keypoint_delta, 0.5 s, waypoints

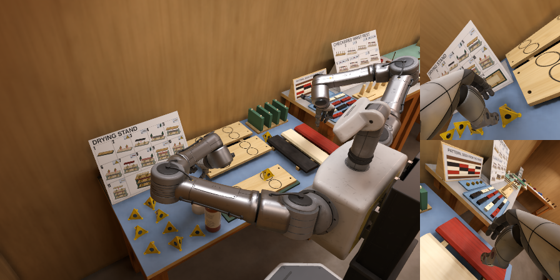R 559 932 1322, 0 100 0, 74 0 68, 40, tips 14 23 134, 26 79 135, 7 79 135, -11 44 71. L -66 1001 1021, -20 98 4, 71 17 -68, 39, tips 14 -23 134, 26 -78 135, 7 -79 135, -10 -43 71. Base. Camera 1085, 0 62 78, 100 1 0

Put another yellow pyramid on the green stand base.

R500500500t500499500m500499500r500500500 L499545500497499503503501497t500499500i500500500m500500500r500500500 B500500500
